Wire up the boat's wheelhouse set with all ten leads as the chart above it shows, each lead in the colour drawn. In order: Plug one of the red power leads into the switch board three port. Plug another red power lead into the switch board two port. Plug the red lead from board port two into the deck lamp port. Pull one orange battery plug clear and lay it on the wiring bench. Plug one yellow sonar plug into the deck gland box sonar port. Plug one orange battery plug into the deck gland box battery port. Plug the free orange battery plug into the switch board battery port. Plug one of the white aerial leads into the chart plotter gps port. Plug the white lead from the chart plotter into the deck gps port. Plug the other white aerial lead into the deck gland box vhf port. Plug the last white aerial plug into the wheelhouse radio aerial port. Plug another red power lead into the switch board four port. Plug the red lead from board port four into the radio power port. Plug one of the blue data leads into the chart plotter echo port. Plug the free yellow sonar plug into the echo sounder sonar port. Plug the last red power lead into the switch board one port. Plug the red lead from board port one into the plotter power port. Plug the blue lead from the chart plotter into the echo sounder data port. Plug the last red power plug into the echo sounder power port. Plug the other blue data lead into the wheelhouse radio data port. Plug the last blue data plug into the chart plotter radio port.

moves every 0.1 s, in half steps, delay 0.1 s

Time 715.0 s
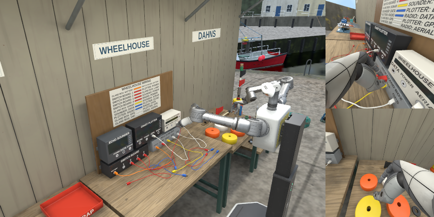C522 R669729772461590483460500592016t515528634i516573635m507547580r489544571e781653755 L530738727452573549572500570001t516462634i519438635m508451567r489453560e565674643

L477540541495488494500t502461480
L475528526t502461480
L482512511t502461480
L492502500t502462480
Lt502463481i507536479
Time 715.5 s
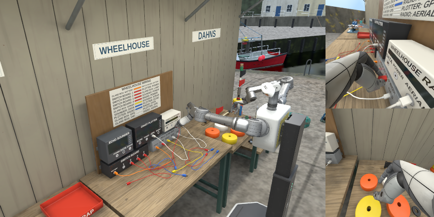C522 R669729771461590483460500591016t515528634i516573635m507547580r489544571e781653755 L525746736452577542566500575001t517462634i518438635m508451567r489453560e571681653

L499498496t500470487i505530485r500500499
L499498498500500500500t498478492i503522490m499499499
L495498503499496498500t498482494i503518493
L489498507499492498500t498482494i499517493
L486498512499488498500t498482494i491514494m500500501r500500501
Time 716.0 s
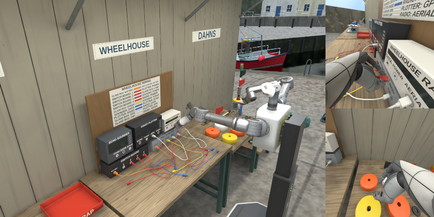C522 R669729771461590483460500592016t515528634i516573635m507547580r489544571e781653755 L524746736452577541565500576002t516463634i526439636m507451566r489453559e572682655

L484498512498486499500t499481493i498517493
L486498510498490499500t499479492i501519492
L490498505t499479492
L493498504t499481493i503518493
L493498502t499481493
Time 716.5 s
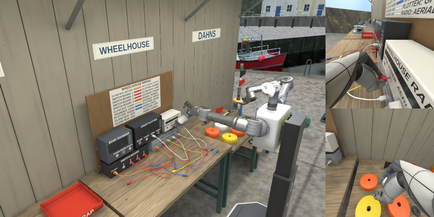C522 R669729771461590483460500591016t515528634i516573635m507547580r489544571e781653755 L521746740449578536558500581003t516463634i517438635m507451567r489453560e578684662

L493498502502500501500t499481493
L493498502t500477491i504521490
Lt500473489i504526488m500501500
L496500501t501470486i504529485
Lt501467485i502533483
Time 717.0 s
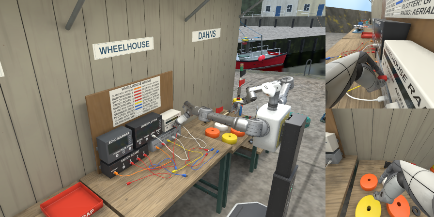C522 R670729771461590483460500591016t515528634i516573635m507547580r489544571e781653756 L520746740449578536558500581001t517462634i521438635m507451568r489453560e579685662

Lt502464482i504536479
Lt503462481i507538478
Lt503462480
Lt503462481
L496500501t503462481
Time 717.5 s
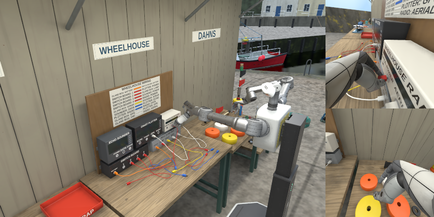C522 R670729771461590483460500592016t515528634i516573635m507547580r489544571e781653756 L520746741449578536558500581001t517462633i517438635m507452567r489453560e580685663

L491500501t503462481
L488500505t503462481
L486502506t503462481
L485502508t502462481
L485502508t505462480
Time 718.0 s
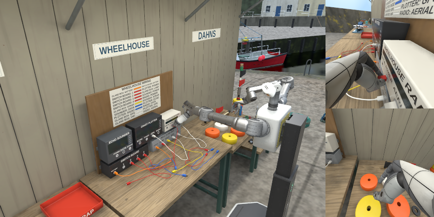C522 R670728771461590483460500591016t515528634i516573635m507547580r489544571e781653756 L519746741449578536558500581001t517462633i517438635m507452567r489453560e582685665

Lt505462480
Lt505462480
Lt505462481
Lt505463481
Lt505463481
L491500501t502478491i504523490
L496498499t500498499i500502499
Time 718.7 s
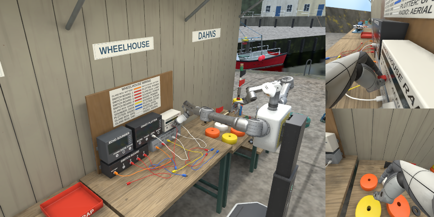C522 R670729771461590483460500591016t515528634i516573635m507547580r489544571e781653756 L519746742450578536558500581001t517461633i517437635m507452567r489453560e582686665

L498498499t500501500i499499500
hold
L501498496t500501500i498500500
hold
L507490492t499504500i498497499
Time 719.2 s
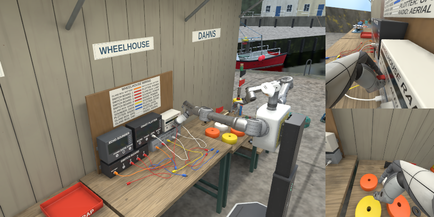C522 R669729772461590483460500592016t515528634i516573635m507547580r489544571e781653756 L518746742449578536558500581004t516463633i518434636m507452567r489453560e581685665

L510482488t499509500i499492499m500501505r500502505
L515470484i499490499m500501504r500503507
L525460474i500495500m500501508r500503507
L538454464t500501501m500500504r500501506
L553454449m500500503r500501504
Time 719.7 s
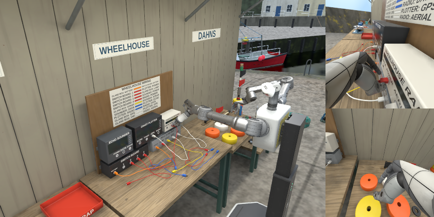C522 R669729771461590483460500591016t515528634i516573635m507547580r489544571e781653755 L522740739449578537558500581017t515472633i516425635m507453574r489456567e575678657

L570462436m500500502r500500503
L581478427m500500502
L587492422m500500502
L590498419m500500502e485464468
L584498423m500500502e501438484
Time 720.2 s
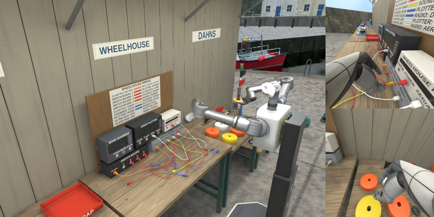C522 R669729771461590483460500591016t515528634i516573635m507547580r489544571e781653755 L542733721449577537559500581016t515472634i516426635m507453577r489456571e566668644

L573498432m500500502e511434497
L553500451m500500502e513454504
L525500474m500499502e508482507
L505500491e505496506
hold
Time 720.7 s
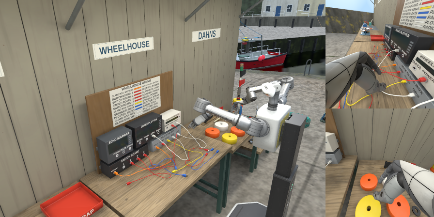C522 R670729771461590483460500591016t515528634i516573635m507547580r489544571e781653755 L556733709449578537558500581016t515472634i516426635m507453579r489456571e568658643

hold
B500501500
B501506500
B502513500
B504521500
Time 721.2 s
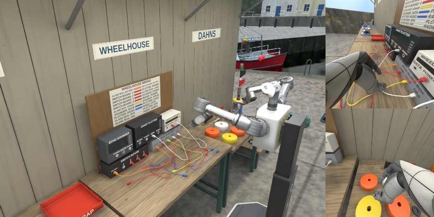C522 R669729771461590483460500592016t515528634i516573635m507547580r489544571e779653754 L555733709449578536558500581016t515472634i516426635m507453580r489456571e566657641

B505529500
B506536500
B507542500
L501498496500500500500 B508548500
B509554499
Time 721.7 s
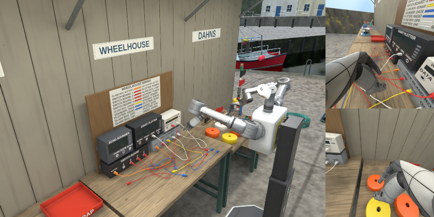C522 R654729759461590483460500591016t515528634i516573635m507547580r489544571e764653741 L540733696449578536558500581016t515472634i516426635m507453580r489456571e551657629

B510559499
B511562500
L499498496 B511566500
B511569500
B512572500
